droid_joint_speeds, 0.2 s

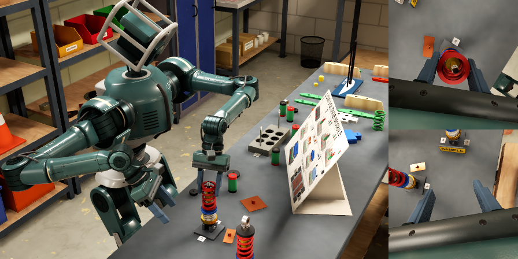R joints 113 98 -102 131 -93 65 14, 398 -347 207, 55 21 -81, 36 -93 -1, 68. L joints 95 0 -90 86 -89 70 11, 418 -157 166, 8 -34 -94, -97 -25 1, 47. Torso joints 440. Base. Camera 1084 -1223 1067, -49 73 -48, 84 54 -3

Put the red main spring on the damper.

[0.00, 0.00, 0.00, 0.00, 0.00, 0.00, 0.00, 0.38, -0.06, 0.00, -0.05, 0.00, -0.06, -0.06, 0.00, 0.62, 0.000, 0.000, 0.000, 0.00]
